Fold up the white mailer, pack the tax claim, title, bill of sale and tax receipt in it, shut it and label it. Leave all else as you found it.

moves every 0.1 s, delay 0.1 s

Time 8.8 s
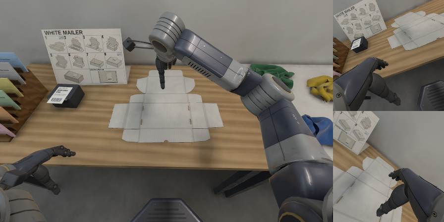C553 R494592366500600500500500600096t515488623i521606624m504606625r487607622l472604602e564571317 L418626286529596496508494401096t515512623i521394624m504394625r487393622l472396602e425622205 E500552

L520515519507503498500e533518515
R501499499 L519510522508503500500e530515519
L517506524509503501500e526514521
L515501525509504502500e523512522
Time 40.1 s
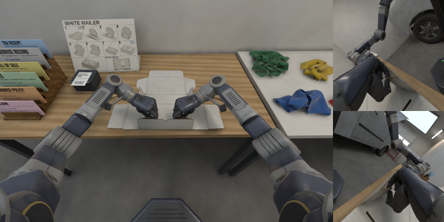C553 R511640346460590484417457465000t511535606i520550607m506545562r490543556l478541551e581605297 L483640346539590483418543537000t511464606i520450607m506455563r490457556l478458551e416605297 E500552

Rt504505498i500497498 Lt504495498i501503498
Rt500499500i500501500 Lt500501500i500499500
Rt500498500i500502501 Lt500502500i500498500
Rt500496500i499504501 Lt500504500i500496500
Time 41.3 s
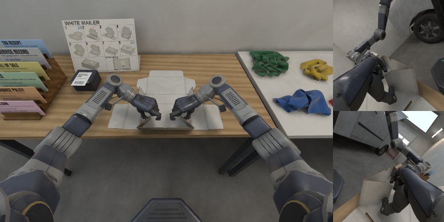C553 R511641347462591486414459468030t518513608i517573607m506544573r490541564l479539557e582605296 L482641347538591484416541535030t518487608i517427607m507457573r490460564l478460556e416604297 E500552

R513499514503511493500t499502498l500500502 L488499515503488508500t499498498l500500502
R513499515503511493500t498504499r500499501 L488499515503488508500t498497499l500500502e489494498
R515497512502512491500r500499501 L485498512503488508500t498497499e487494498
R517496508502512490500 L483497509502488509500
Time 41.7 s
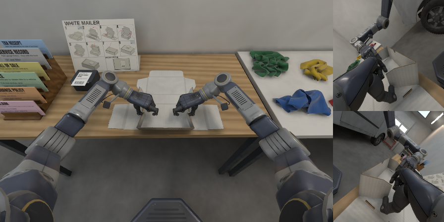C553 R518641354472596494406471482027t517517607i517573607m506544574r490541565l478539559e586603295 L476640354528596494406529520027t516484607i517427607m506457574r490460566l478460559e410602295 E500552

R517496506502512490500 L483496507502488510500l501501501
R517493506501513490500t500503500i500501501 L484492506502488510500t499502501i499497500
R513476504501512494500 L490472503503490509500t500501500
R509458500500511498500t500501500i500502500e516485498 L500451500504493507500t500501500i499495500e487478505
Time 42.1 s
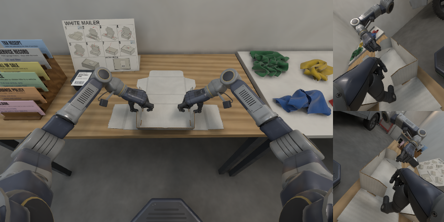C553 R524638356484599500401484498025t516518607i517573608m506544574r490541566l478539559e591602293 L469638357516599499401516505028t516484607i516425607m506457574r490460566l479461560e406601293 E500552

R523458496500513499500e522486490 L522458501505494506500t500503503i499495504e498478513
R542469495500515499500t500498500i500503500e526493479 L543481502506494506500t499502502i499496503e513486518
R556493495500515500500t500498500e523504470 L545515500506495507500t499506508i500496507e517503511
R560516495500515500500t499497500i499503500e518512465 L532542496505495506500t500504505i500497505e514516500
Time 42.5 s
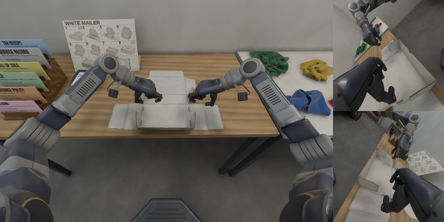C553 R538623356486599504403485518027t516518607i517576608m506544574r490541566l478539559e601597287 L481625359506599509400506497033t515486609i515420611m506457574r490460566l479461560e405594298 E500552

R552536495499514500500e509519465 L518546494504495504500t500505507i500497506e508520493
R541546495499513499500t499498501i499502501e501522469 L508536494503497502500i500497504e505516492
R531545495500511499500t500499501e497520475 L502520496502499501500
R523536497500508499500 L500506498
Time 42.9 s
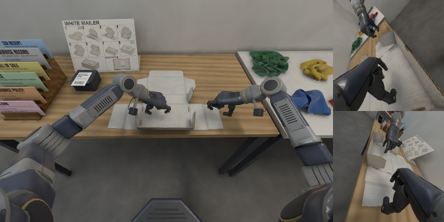C553 R559639354486599505409485539031t515516607i516579608m506544574r490541566l478539559e605605272 L488642357499599513400500491041t515492617i515415618m506457574r490460566l479461560e409600296 E500552

R513522498500505499500
R505509499
R501502499
hold
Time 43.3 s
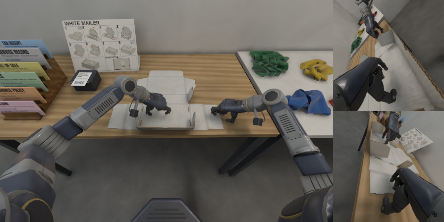C553 R565648354488599506411486544031t516515608i516579609m506544574r490541566l478539559e604609266 L488643357499599514400500491041t515492618i515414619m506457574r490460566l479461560e409601296 E500552

hold
hold
hold
R499498499
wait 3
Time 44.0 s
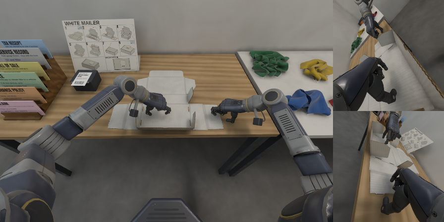C553 R564647354488599506411486544031t516515608i516579609m506544574r490541566l478539559e604609266 L488643357499599514400500491041t515492618i515414619m506457574r490460566l479461560e409601296 E500552

R498503498 L499506497
R497508496 L499512496500499500500
R497510495 L499514496
R497508495 L500514495
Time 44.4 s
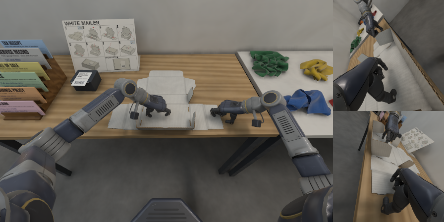C553 R564650353488599506411486544031t516515608i516579609m506544574r490541566l478539559e603610265 L488646356499599514400500491041t515492618i515414619m506457574r490460566l479461560e409603295 E500552

R495505497500499500500 L500514495
R493501498 L499513495
R492501499 L499513496
R493500501500500502500 Li501500501
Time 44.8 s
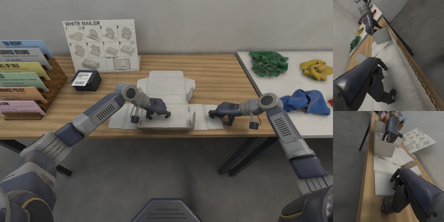C553 R562652352488599506411486543031t515515608i516579609m506544574r490541566l478539559e602612266 L488649356499599515401501490041t513492617i514414618m506457574r490460566l479461560e409605293 E500552

R496496501500500508500
R498492501500500515500t501500500 Lt503500501
R498487501500500520500t501501499e496504499 Li502500502
R497482501500500521500 Lt503500501
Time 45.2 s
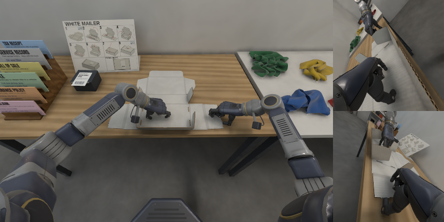C553 R561649353473596506414473543033t515513609i516579609m506544574r490541566l478539559e600613266 L488649356499599515401500490042t514492617i514415618m506457574r490460566l479461560e409605294 E500552

R495479500500500520500t501503498 Li502499502
R491477500500500519500t502504498 Lt503500501
R487478500500500516500
R483481500500500513500
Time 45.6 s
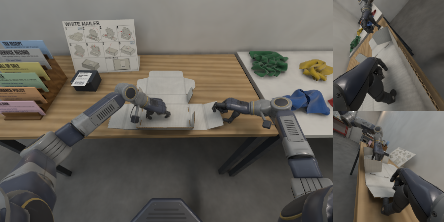C553 R559640353447585507425450544032t515514607i516579609m506544574r490541566l478539559e598615266 L487649356499599515401501490042t514493618i515415619m506457574r490460566l479461560e409605294 E500552

R477487502500500510500t501502500 Lt504499501
R473495503500500506500 Li502498501
R474503502e494506500
R476506502500500500500t498498501 Li502498501
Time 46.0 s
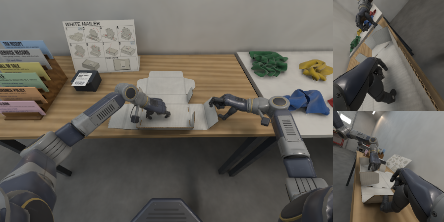C553 R551634354438579506431442544029t518518607i516579609m506544574r490541566l478539559e596617267 L487649357499599515401501490041t514492618i515415619m506457574r490460566l479461560e409605294 E500552

R477491501501500497500t499499501
R474479499501500495500r500500501 Lt504501501
R469475500500500495500
R465477500500500495500e503494509
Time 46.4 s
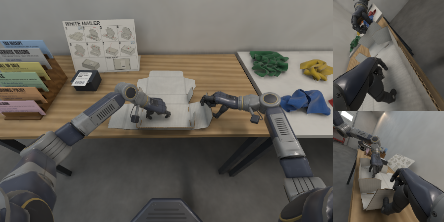C553 R541629353443582507428446543032t515514608i516579609m506544575r490540566l478539559e595617267 L488649356499599515401500490041t515492618i515414619m506457574r490460566l479461560e409605294 E500552

R462481500500500496500m500499500e501494510
R459485500500501498500e498496512
R458491500500501497500
R463495500500500496500t501500500
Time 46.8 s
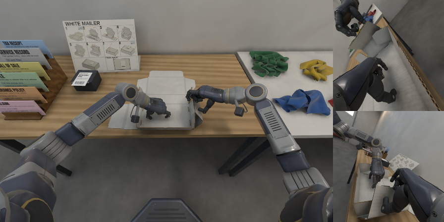C553 R524622353447585506425450544031t515516608i516579609m506543574r490540566l478539559e596614272 L488649356499599515401500490041t515492618i515414619m506457574r490460566l479461560e409605294 E500552

R494496500500500497500 Lt504502500
R530496500501500498500 L499510496499500500500t502500500i500500501
R549502500501501498500e513495487 L499490496498498499500t502500499i500501499
R552509499500500496500t500499500e514494487 L498466496497496498500t501499498e492487505
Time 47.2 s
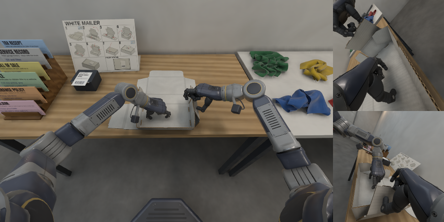C553 R530621353452588507422454543031t516516608i516579609m506543574r490541566l478539559e599612271 L488647355499599513401501489041t516492618i515414619m506457574r490460566l479461560e409605293 E500552

R552516499500500493500e512493490 L494442499499494497500t499496500i500505500r500500499l500500499e488478508
R548515498500499491500t499498502i500501502e511491494 L487437499499493497500t499492499i500508499m500500497r500500497l500500497e486476506
R532487498501496490500e515479506 L469452498498493496500t500499499i500501500m499500500r500500499l500499500e480485494
R511460500503493488500t499498503i500502503e517467519 L448472498497492496500t500498499i500502499m500500499l500499500e474496479
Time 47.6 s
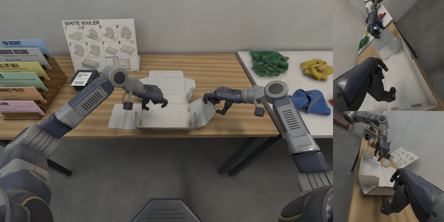C553 R549626353461592506418462543032t516514609i515580610m506543574r490540566l478539559e602610268 L483626354502599512402505480032t515486616i515420618m506457572r490460565l479461558e404597295 E500552

R474467501504491487500e507471528 L435490498497493496500t500503498i500498495m500500502r500500502l500500501e474504470
R443489502504491487500t500498503i500502504e494482534 L432503498498494496500t500501500i500499500m500500501r500500501e477508466
R431504502503492488500e485488537 L433514498498493496500t500494499i501506499m500500499r500500498l501500499
R432512502504492489500t500497504i500502503e479489538 L437522498498493497500t500498493i500502494m500500501r500500501l501500500
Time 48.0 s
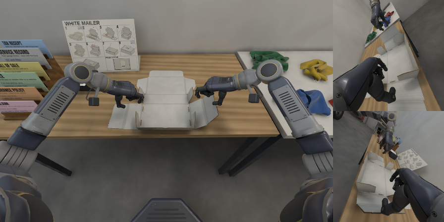C553 R536615354478597508407477529036t515512612i515583614m506543574r490540566l478539559e605599279 L456623354507599509405510470035t515488615i515419616m506457574r490460566l478461559e393598282 E500552

R440527501504492489500i500502502e475495533 L447535498498494497500t500498499i500502498m500499500r500500499
R450541500504492489500t500498503i500502503e473502526 L457546497498494497500t500504498i500496496m500500501r500500501l500500501
R463549500504493490500e475507518 L467545497498494498500t500501500i500499500
R474549499504494491500t500499502e479509511 L477535498498496499500t500496498i500504498m500500498r500500499l500500499
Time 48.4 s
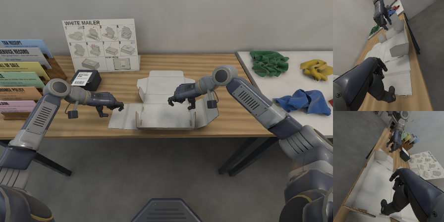C553 R512629354494599511402492516041t515509616i515585618m506543574r490540566l478539559e596596293 L434639353512599507409514460032t515486612i516421612m506456574r490460566l479461559e391606269 E500552

R485536498503495494500 L488521499499498500500t500500499i500501500m500500501r500500501l500500501
R492519498501497497500 L495508499t500496500i500504499m500500499r500500499l500500499
R497508498 Lt500502500i500498500m500500501r500500501l500500501
Lt500497499i500502499m500500498r500500498l500500499
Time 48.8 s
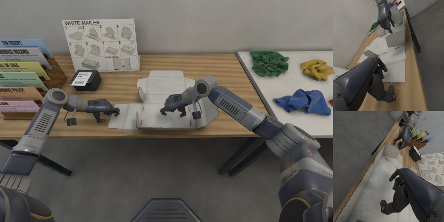C553 R506642354502599514401500510041t515508618i515585618m506543574r490540566l478539559e589599297 L429647352513599506411514457028t515483611i516424611m506456573r490460566l479461559e392609265 E500552

L501499499t501494498i501505498m500500497r500500497l501500497
Lt500494498
Lt500504498i500496499m500500502r500500502l500500502
Li499493499r500500502l500500502
